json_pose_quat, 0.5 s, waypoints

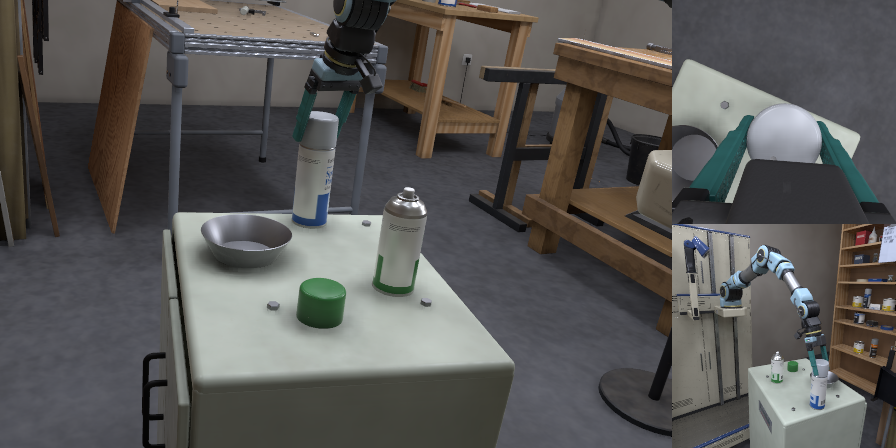R 254 -860 168, 5 -34 -94, -99 -16 0, 64. Camera 749 223 478, -42 -83 -37, -90 41 12
{"arm": {"position": [0.254, -0.860, 0.168], "rotation": [0.117, 0.750, -0.638, 0.133], "gripper": 0.064}}

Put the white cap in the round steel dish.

{"arm": {"position": [0.254, -0.860, 0.222], "gripper": 0.058}}
